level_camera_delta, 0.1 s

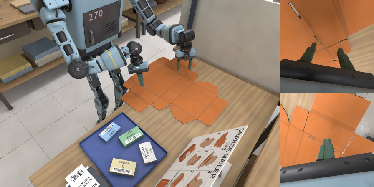R 12 748 791, 21 91 -35, -96 25 8, 0. L 284 754 941, 8 98 -16, 99 -6 8, 60. Base. Camera 1582, 0 73 69, 100 0 0

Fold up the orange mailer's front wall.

R491501530491484502500 L485499493498518503500 B500500500
